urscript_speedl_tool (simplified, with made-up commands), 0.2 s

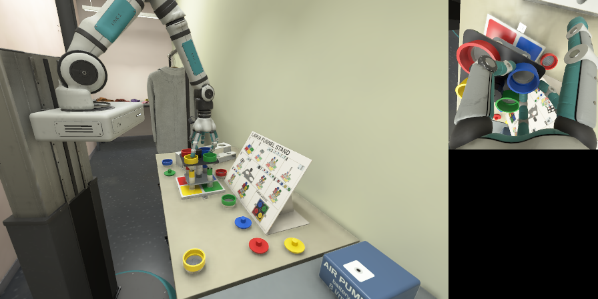R -84 309 909, 0 100 0, 99 0 -11, 55, tips 0 -35 146, 99 -32 140, 21 29 147, -20 29 147, -98 -32 141. Base. Camera 473, 1 32 95, 100 -2 0

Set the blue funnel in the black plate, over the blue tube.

speedl(in_tool([0.001, 0.003, 0.009, 0.00, 0.00, 0.00]), a=5)
rq_move(190)
set_thumb([0.000, 0.000, 0.000])
set_index([0.000, 0.000, 0.000])
set_middle([0.000, 0.000, 0.000])
set_ring([0.000, 0.000, 0.000])
set_little([0.000, 0.000, 0.000])
set_base([0.000, 0.000, 0.00])
